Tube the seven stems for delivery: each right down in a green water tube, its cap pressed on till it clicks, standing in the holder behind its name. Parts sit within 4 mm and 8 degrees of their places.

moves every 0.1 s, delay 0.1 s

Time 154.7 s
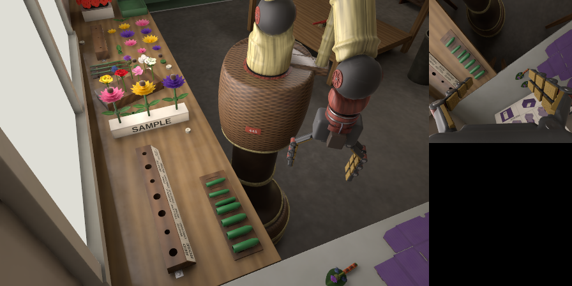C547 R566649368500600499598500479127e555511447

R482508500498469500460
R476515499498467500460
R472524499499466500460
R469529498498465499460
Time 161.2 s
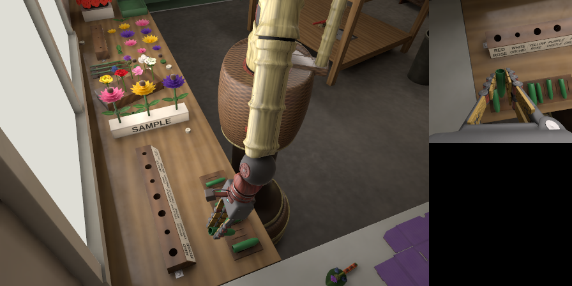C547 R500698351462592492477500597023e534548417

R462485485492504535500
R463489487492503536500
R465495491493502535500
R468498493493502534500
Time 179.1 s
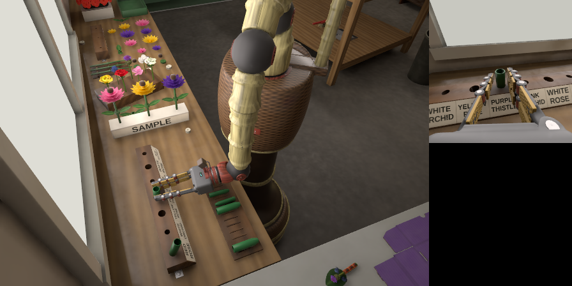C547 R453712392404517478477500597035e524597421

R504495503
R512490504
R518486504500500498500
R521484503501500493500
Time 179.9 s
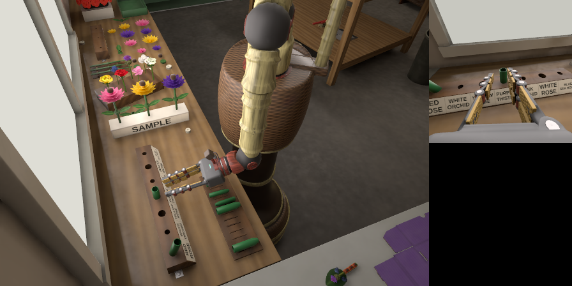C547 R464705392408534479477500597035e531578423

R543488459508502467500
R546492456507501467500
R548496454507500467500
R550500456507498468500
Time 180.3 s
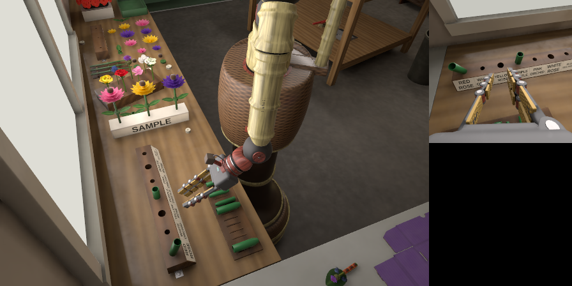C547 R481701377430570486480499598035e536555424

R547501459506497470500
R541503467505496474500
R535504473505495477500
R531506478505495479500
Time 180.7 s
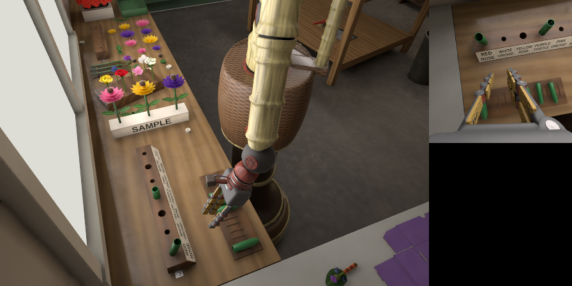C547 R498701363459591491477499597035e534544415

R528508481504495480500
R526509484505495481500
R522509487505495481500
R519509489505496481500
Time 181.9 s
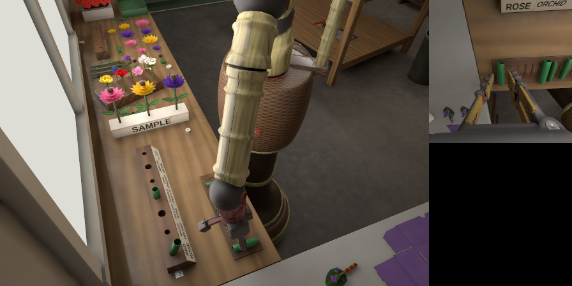C547 R518710349516598506464500593035e522554402

R499507501500500500496
R499516502
R499524503
R499524502
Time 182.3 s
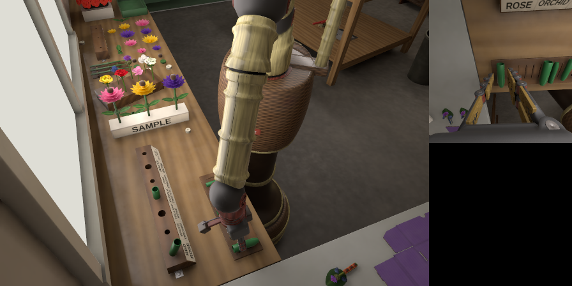C547 R518713349516598507464499593035e522557400

R499520501499500500500
R499514501
R499507502
hold
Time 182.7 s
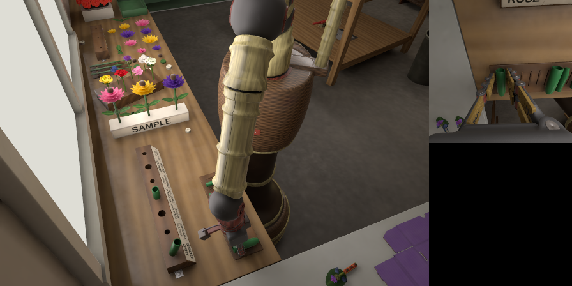C547 R517721349516598507464500593031e521563398

hold
R500499501500499500489
hold
hold
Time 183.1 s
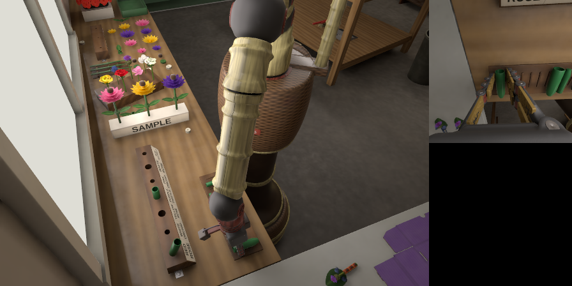C547 R517723350516599506464500593031e521564397

hold
hold
hold
hold
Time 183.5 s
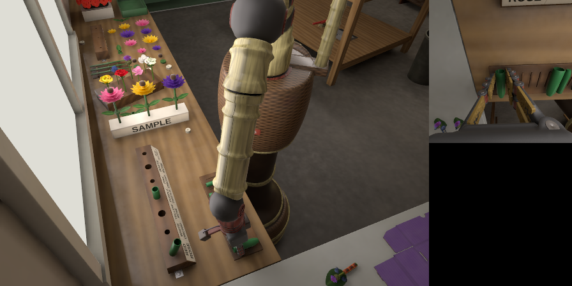C547 R517723349516599506464500593026e521564397

R499498502500500500490
hold
hold
hold
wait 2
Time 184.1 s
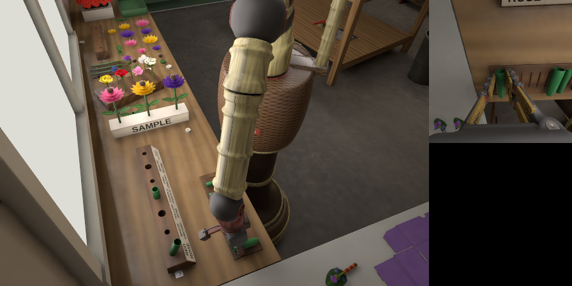C547 R517723350516599506464500593025e521564397

hold
hold
hold
hold
R500498501500500500510
R500498501500500500508
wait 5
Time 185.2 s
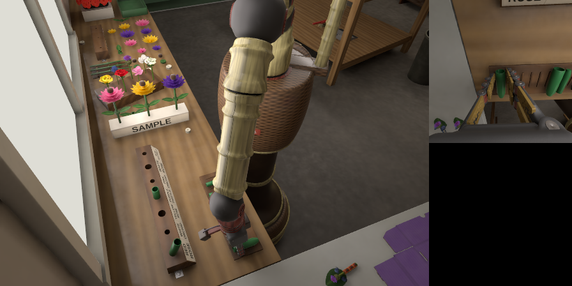C547 R517723350516599507464500593032e521564397

hold
R499494502
R499488502
R499483501
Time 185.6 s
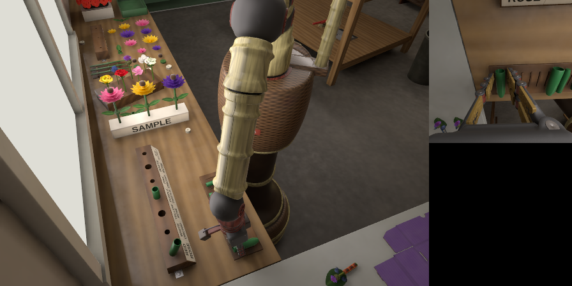C547 R517722350516599507464500593033e521564397

R500482501
R500486501
R500492501
R499497501
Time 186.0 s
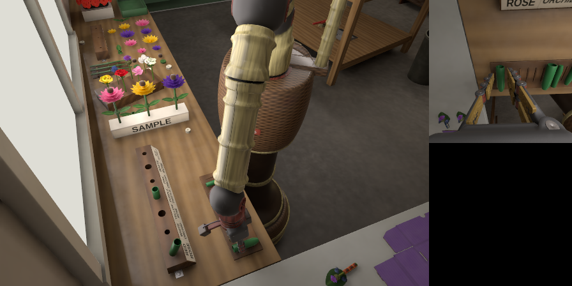C547 R517717350516599506464500593033e521559399

hold
hold
R499505501499501500497
R499511501
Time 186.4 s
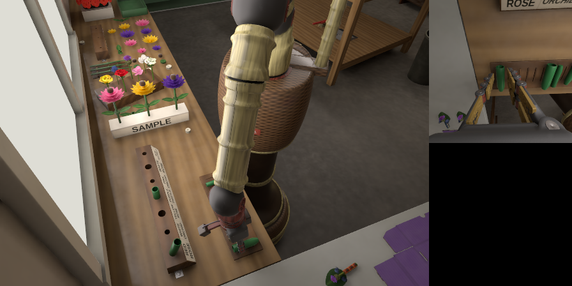C547 R517716350516599507464500593033e521559399

R500516502
R499514501
R500509502
hold
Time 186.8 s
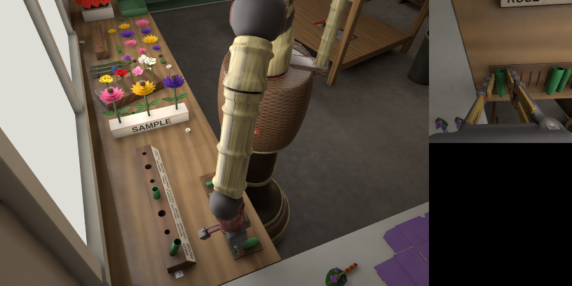C547 R517723349516599506464500593031e521563398

hold
R499499502500500500489
hold
hold
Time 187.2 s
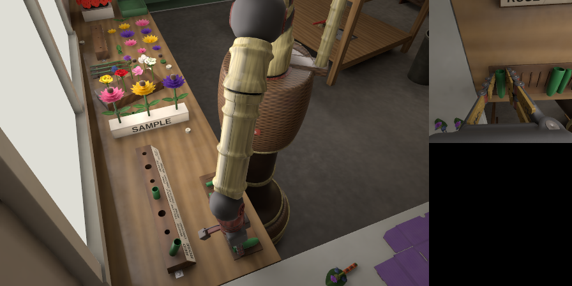C547 R517723350516599506464500593027e521564398

hold
hold
R500499501500500499490
hold
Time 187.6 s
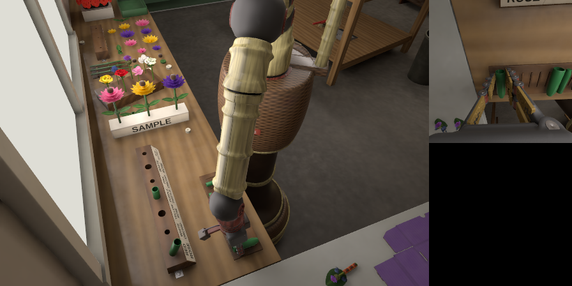C547 R517723350516599506464500593026e521564397

hold
R500498501499500500510
R500497501499500500492
hold
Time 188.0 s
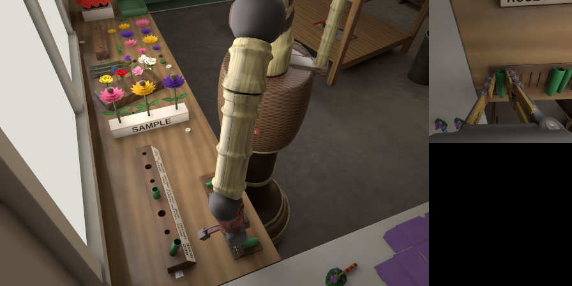C547 R517723350516599506464500593025e521564397

R499497501500500500500
hold
R499498501500500500504
hold
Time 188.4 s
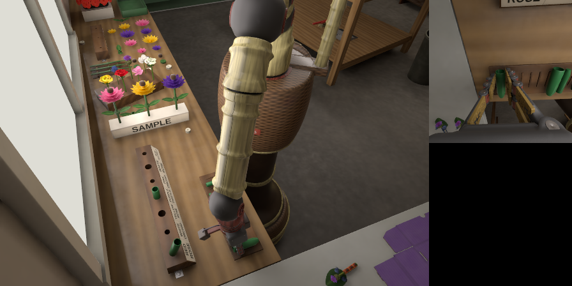C547 R517722350516599506464500593023e521564398

hold
R500498502
hold
hold
hold
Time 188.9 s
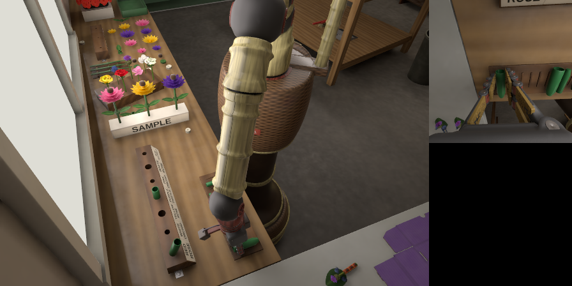C547 R517722350516599506464500593023e521564398

R499488501
R498477501499500502500
R495469502497501508500
R493471505495502515500
R486472507494504519500
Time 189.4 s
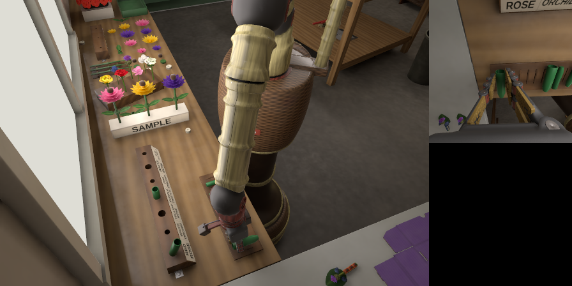C547 R516716350512599504465500594023e522557400

R480473507494505520500
R475474508494505521500
R471476510494505521500
R468478513494505522500
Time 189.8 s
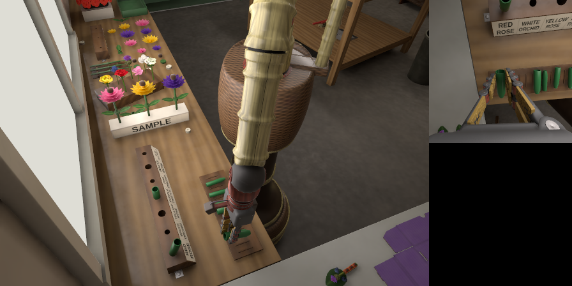C547 R511707352490599496469500595023e530545406

R465480515494505522500
R461481519494504525500
R455482524494503528500
R450485528493502531500
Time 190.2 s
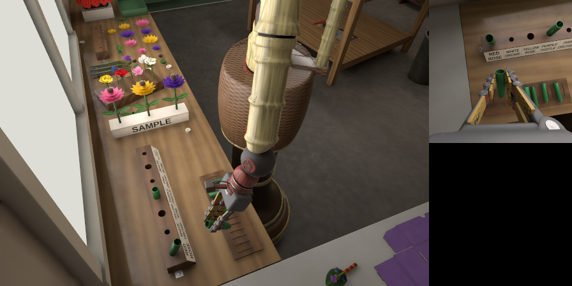C547 R499699357462592490475500597023e534543414

R448489531492502534500
R449493530492501535500
R455497527492499533500
R462501522493498530500
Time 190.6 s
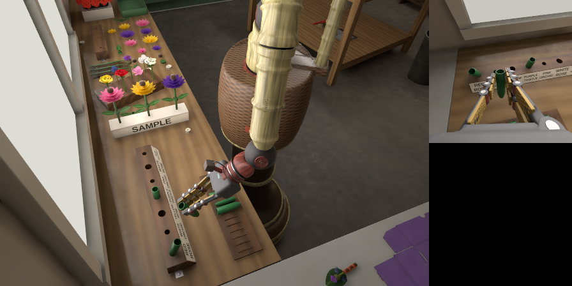C547 R477694369424563484479499598023e535553418

R469504517493499526500
R476505512494499522500
R481504507496500517500
R486504505497500513500
